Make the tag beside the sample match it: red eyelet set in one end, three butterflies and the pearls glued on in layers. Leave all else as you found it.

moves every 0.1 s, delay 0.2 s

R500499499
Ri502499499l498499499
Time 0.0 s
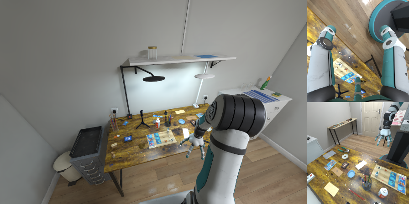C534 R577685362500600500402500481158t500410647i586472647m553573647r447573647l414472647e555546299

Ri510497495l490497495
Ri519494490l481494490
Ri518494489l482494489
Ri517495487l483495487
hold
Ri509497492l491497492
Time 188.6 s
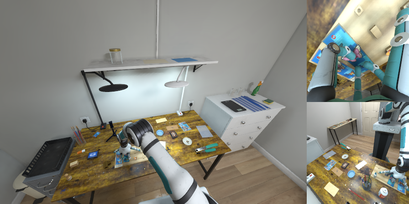C534 R441732371501600493508493401031t500477633i612464630m513519633r486519633l387464629e487594324

R502486497t500500499
R502485494t500501499
R501490495
hold
hold
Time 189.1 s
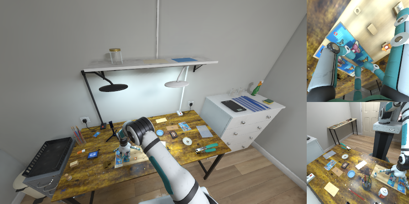C534 R441726370501600493508493401031t500476633i612464630m513519633r486519633l387464629e488589322

hold
R510491496501499501500t500502500m499498500r501498500
R521485491501498501500t500501500m500499500r501499500
R536484484501496502500t500505497i498501502m497496497r503496497l501500501
R546490479500494503500t500501500i501500499m499499500r501499500l500500499
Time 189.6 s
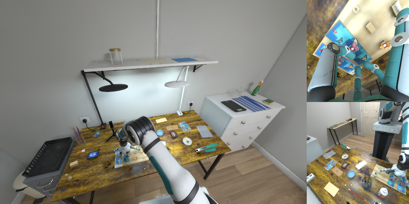C534 R445723368500600494510494401029t500478633i612464630m513518633r486518633l387464629e491584321

R543497481500495503500t500502499i501500500m499498499r502498499l501500500
R531504486500497502500t500507496i496501503m496494496r505494496l502501502
R516504492500498501500t500500501i500499500m500500501r500499500l497499497
Rt500504498i499500501m498497498r502497498l498499498
Rt500497503i504499496m502503503r498503503l496499496
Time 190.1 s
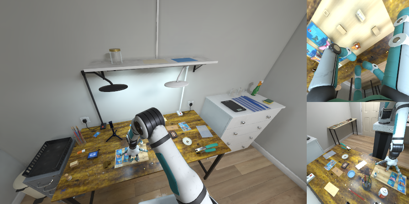C534 R462722360496600494518495402017t500484630i609465633m510513630r490513630l391465633e499574319

Rm501502502
R501500500i503499497
R501503502i502499498r499501501
R501507504500501500500
R500512507500502501500i503499497
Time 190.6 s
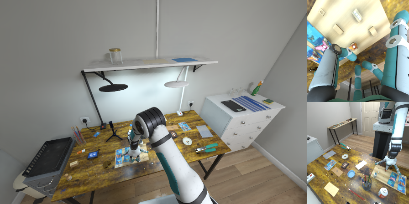C534 R462722360496600494518495402023t500481632i610464632m511516632r489516633l390465632e499574320

R499515510
R499516508
R499514505500501500500
R500510501
R501507499
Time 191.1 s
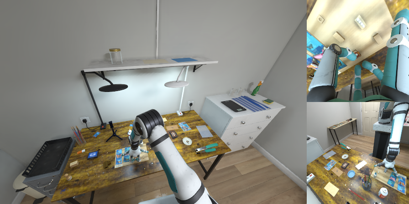C534 R462731364495600493516494401023t500481633i611464631m511516632r488516633l390465632e497582324

R501504499
R501502500
R501500500
hold
Rt500501501i502500498m499499500r501499500
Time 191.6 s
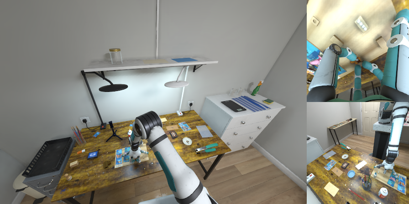C534 R462733365495600494515494401022t500482632i611464631m511516633r488516633l390465632e496584325

Rt500504501m497496500r503496500
R501500499
Rt500504501m497496500r503496500
Rt500501499i502499498m499499499r501499499l498499498
Ri500499500r501499498l500500499
Ri499500501l501500500
Rl501500500
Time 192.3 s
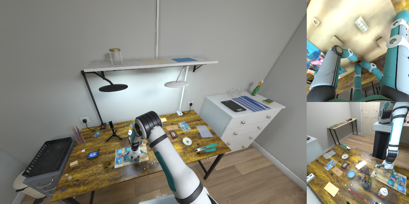C534 R461733365495600494515495401016t500484633i610464632m509513633r490513633l391465632e496584325

Ri498501501
hold
hold
Ri495502504l497499497
Ri496501503
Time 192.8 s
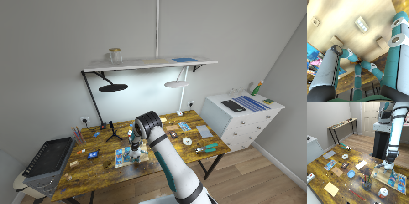C534 R462733365495600494515494401016t500484632i608465633m509513633r490514632l396466637e496584325

R501499499
R501497499
R499493500
R497487501i498501502m500498499r500499500
R490485505
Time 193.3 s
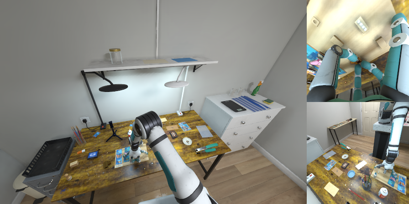C534 R461732365496600494515494401016t500484632i605466636m509513633r490513632l397467638e496583325

R478486511500501500500
R468491516
R463496519500501500500
R466501517
R475504512
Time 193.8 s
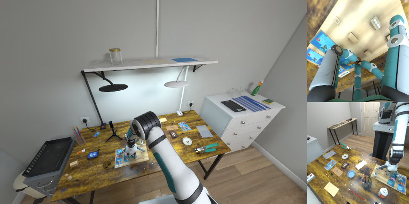C534 R450727370496600494514494401016t500484632i604466637m510513633r490513633l397467638e492586324

R485504506
hold
R500499501
hold
hold
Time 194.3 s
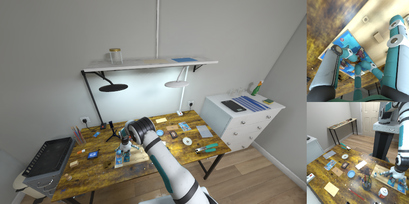C534 R441728375496600493514494401016t500484632i604466637m510513633r490513633l397467638e489592325

R501500499499500500500
R501502499497499500500
R502504499495499500500
R502505499495499499500
R502504499
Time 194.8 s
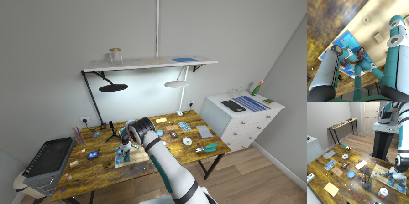C534 R441730375496599489515490402016t500484632i604466637m510513633r490513633l397467638e489595326

R501503499499499500500
R501502499
hold
hold
hold
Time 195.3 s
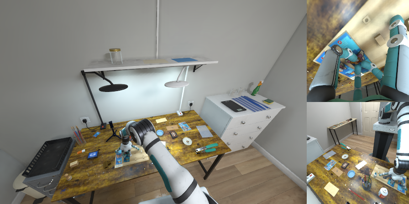C534 R441732375497599487516487402016t500484632i604466637m510513633r490513633l397467638e489597327

Rm500499500l498499498
Rt500500499m500499500r500499500l499500500
Rt500499500m500501500r500501500
Rm501501500r499501500
Rt500499500m501502500r499502500
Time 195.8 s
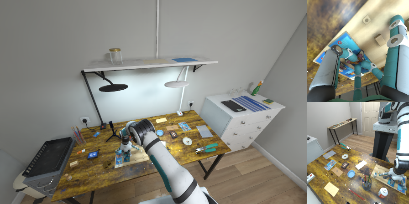C534 R441732375497599487516487402017t500483632i604466637m510513633r490513633l397467638e489597327

Rt500499500m501501500
hold
R501499499t500497500m502502500r498502500
R501499498t500497500m502503500r498502500
hold
R501499497
hold
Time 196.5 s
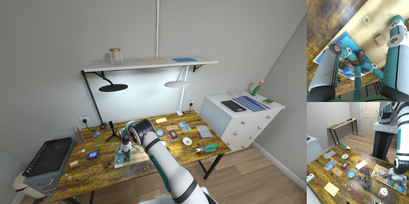C534 R441732375497599487516487402024t500480632i604466637m512516633r488516633l397467637e489597327

R501497499
R501495500
R501494500i501500499
R501495498501500500500i505498496l495498496
R501497495503500498500i507498494l493497494
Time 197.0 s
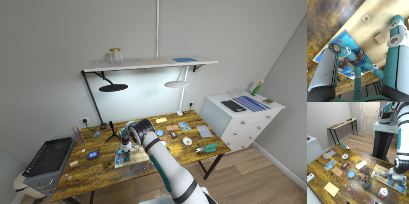C534 R441731374497599487516487402026t500480632i604466637m513517633r487517633l397467637e489596327

R501499493504500497500i507498495l493497494
R501501493504500497500t500499501l495499496
R501502495503500498500i503499498l497499497
R501503497502500499500l498499498
R501503499l497499497
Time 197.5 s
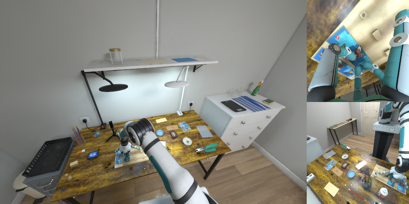C534 R441731372501600492515492402026t500479633i612464630m513517633r487517633l389464631e487594324

R501502499i500500499
hold
Ri503499497
Ri502499498
hold
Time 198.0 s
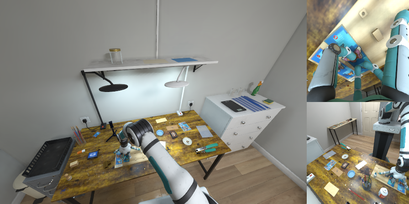C534 R441732372501600493515493401026t500479633i611464631m513517633r487517633l389464630e487595324

Ri503499497
hold
R501499499
R501497499
R501493499
R501489500
R501487498
R502485495
R502487495
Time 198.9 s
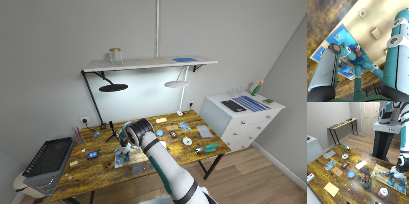C534 R441728371501600493515493401026t500479633i611464631m513517633r487517633l389464630e488592323

R502493497
hold
hold
R502486500500503500500r500501500
R504471500500508500500
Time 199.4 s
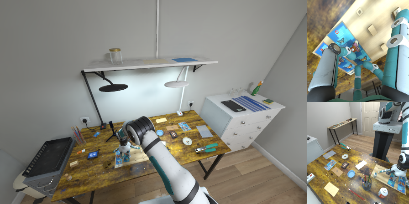C534 R442725370501600493515493401026t500479633i611464631m513517633r487517633l389464630e488589322

R508461502501518499500
R512460504501528499500
R515468506501535499500
R516479507501539498500
R516489507500540498500
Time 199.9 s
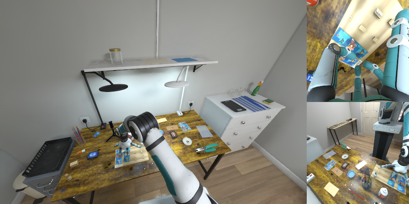C534 R446708372500600495476495403027t500479633i611464631m513517633r487518633l388464630e495576318

R516493506500540499500
R517495506501540499500
R517496506501540499500
R517497507501541500500
R517498507500541500500
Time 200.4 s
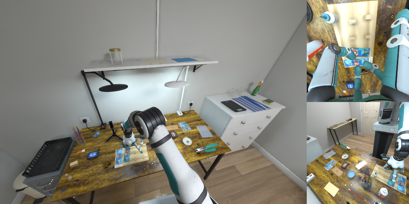C534 R454705376499600496416497446027t500479633i611464631m513517633r487518633l388464630e500572319

R517499506500540500500
R517498506500540500500
R517498506500540500500
R516499507500540500500
R517500507500541500500
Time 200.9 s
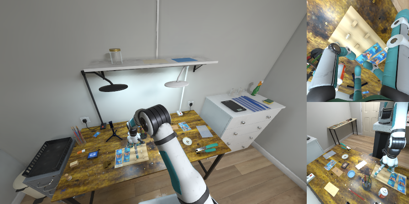C534 R463704380496600499402497519027t500479633i611464631m513517633r487518633l388464630e505570320

R517502506499541501500
R517505506499540501500
R516510506499540501500
R515521506500538501500
R514531506500534501500
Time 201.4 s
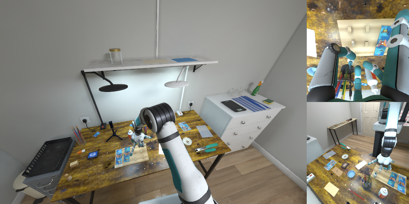C534 R471707384495600500442497581027t500479633i611464631m513517633r487518633l388464630e508570322

R511534503500524501500
R507529502500513501500
R503516500500505501500
R501505499
hold
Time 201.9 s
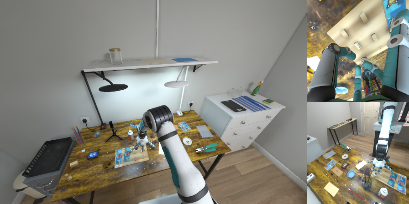C534 R475722386494600502477497597027t500479633i611464631m513517633r487518633l388464630e508579329

hold
R499502498500499500500
R498506496500497501500
R496511493500495502500
R496514491500494502500
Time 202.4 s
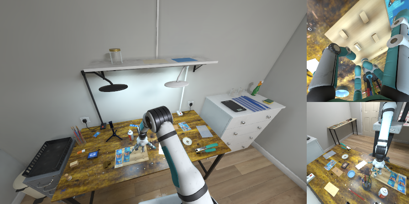C534 R475723386494600502475497597027t500479633i611464631m513517633r487518633l388464630e507580329

R497514492500495502500
R498512495
R500510498500499501500
R501508499
R501504500
